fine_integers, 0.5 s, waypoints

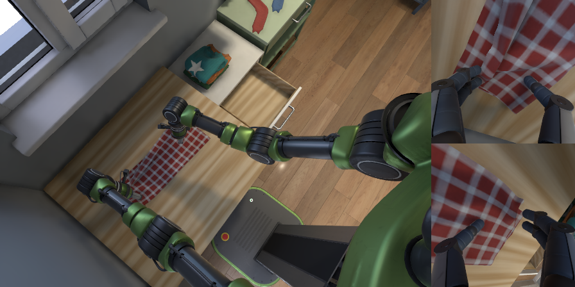R 628 -115 793, 23 -29 -93, 57 -73 37, 66, tips 0 -42 146, 12 41 146, -12 41 147. L 617 246 779, 3 1 -100, -93 -37 -3, 73, tips 0 45 146, 12 -45 147, -12 -45 147. Base. Camera 285 133 1918, 15 -24 -96, -79 -61 3
62849,-11543,79330,26311,9042,1757,6553,0,-4203,14566,1151,4067,14642,-1152,4054,14679,61749,24631,77882,-25814,17505,-286,7276,0,4505,14576,1151,-4495,14694,-1152,-4468,14678,0,0,0

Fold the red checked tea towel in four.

62916,-11567,79232,26282,9038,1759,6600,0,-4208,14497,1152,4105,14644,-1151,4093,14681,61052,24589,77640,-25478,18023,-264,9124,0,5829,14475,1151,-5281,14699,-1151,-5912,14603,-14,-1,0
